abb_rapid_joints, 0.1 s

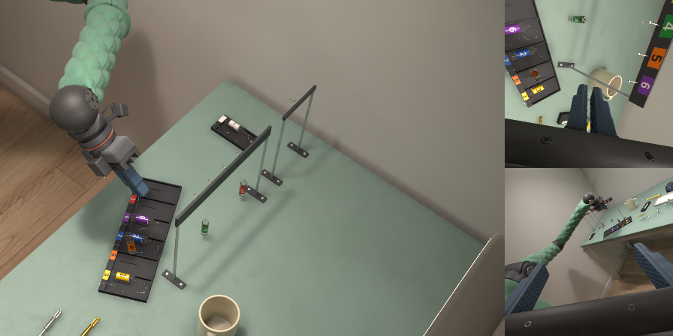R joints 38 45 -17 132 -58 56 -4, 552 -112 399, -6 100 -7, 90 2 -43, 110. L joints -26 75 41 106 -138 89 -35, 595 877 218, 31 58 -75, 47 59 65, 6. Torso joints 570. Camera 1510 916 1555, -59 11 -80, 4 99 11
T_ROB_R: MoveAbsJ [38.5,45.3,-17.1,131.5,-58.4,56.3,-3.7], vmax, fine, tool0;
T_ROB_R: g_MoveTo 110.0;
T_ROB_L: MoveAbsJ [-25.8,74.7,40.6,106.3,-137.6,88.9,-35.1], vmax, fine, tool0;
T_ROB_L: g_MoveTo 6.1;
Set_torso [570.2];

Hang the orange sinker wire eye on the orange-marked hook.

T_ROB_L: MoveAbsJ [-29.9,73.4,46.1,105.0,-139.9,83.9,-61.0], vmax, fine, tool0;
T_ROB_L: g_MoveTo 7.1;
